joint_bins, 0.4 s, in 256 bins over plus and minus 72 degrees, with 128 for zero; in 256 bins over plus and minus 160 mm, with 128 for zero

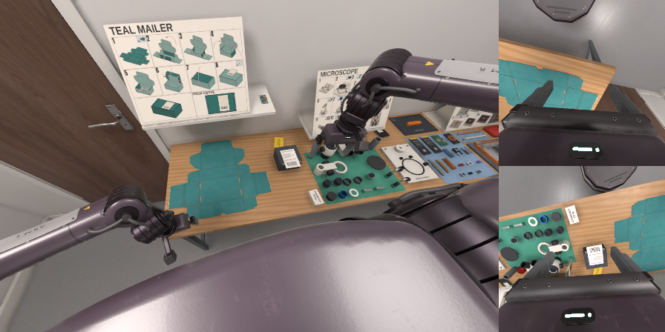R joints -6 106 -1 119 -74 10 136, 372 -409 311, 3 0 -100, 26 97 1, 110. L joints 60 53 -91 127 -75 -40 159, 336 168 157, 20 0 -98, -1 100 0, 110. Torso joints 857. Base. Head -19 57. Camera 121 -24 776, 52 -18 -84, -32 -95 0

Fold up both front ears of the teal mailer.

151 110 95 131 129 111 137 255 128 128 128 128 127 128 129 255 127 128 128 128 128 128
